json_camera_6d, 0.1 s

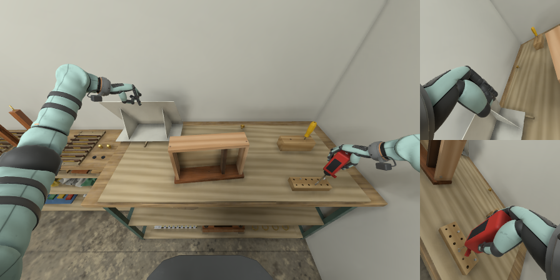R 504 90 577, -8 73 68, -34 -66 67, 35, tips 9 16 104, 24 62 105, 2 65 105. L -302 -155 618, 30 57 76, -66 70 -26, 0, tips 18 -37 68, 15 -40 105, 5 -37 63. Base. Head 0 42. Camera 683, 0 -73 -68
{"right": {"position": [0.504, 0.090, 0.577], "rotation": [-0.936, 0.179, -0.305, -0.344, -0.657, 0.671], "gripper": 0.035, "thumb": [0.009, 0.016, 0.104], "index": [0.024, 0.062, 0.105], "middle": [0.002, 0.065, 0.105]}, "left": {"position": [-0.302, -0.155, 0.618], "rotation": [0.687, 0.427, -0.588, -0.662, 0.701, -0.264], "gripper": 0.000, "thumb": [0.018, -0.037, 0.068], "index": [0.015, -0.040, 0.105], "middle": [0.005, -0.037, 0.063]}, "base": [0.000, 0.000, 0.000], "head": [-0.001, 0.732]}

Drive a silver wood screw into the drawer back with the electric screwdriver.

{"right": {"position": [0.504, 0.085, 0.572], "rotation": [-0.935, 0.179, -0.305, -0.344, -0.657, 0.671], "gripper": 0.020, "thumb": [0.016, 0.060, 0.083], "index": [0.018, 0.040, 0.098], "middle": [0.003, 0.043, 0.097]}, "left": {"position": [-0.302, -0.155, 0.618], "rotation": [0.687, 0.428, -0.588, -0.662, 0.702, -0.263], "gripper": 0.000, "thumb": [0.018, -0.037, 0.067], "index": [0.015, -0.040, 0.105], "middle": [0.005, -0.037, 0.063]}, "base": [0.000, 0.000, 0.000], "head": [-0.001, 0.732]}
